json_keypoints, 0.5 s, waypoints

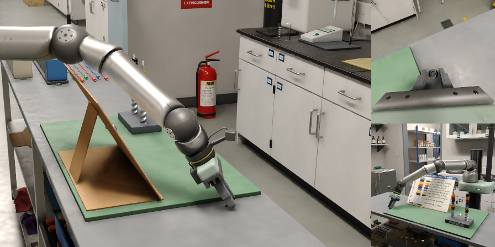R 690 -478 20, 50 -19 -85, -35 -94 0, 32. Base. Camera 97 -1693 661, 35 88 -32, 93 -36 1
{"arm": {"points": [630.1, -455.5, 121.5, 698.9, -453.5, 19.8, 680.8, -502.4, 19.9]}, "base": [0.0, 0.0, 0.000]}

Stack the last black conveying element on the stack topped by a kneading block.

{"arm": {"points": [630.3, -453.9, 130.2, 693.5, -467.1, 28.5, 686.5, -485.8, 28.6]}, "base": [0.0, -0.1, 0.000]}
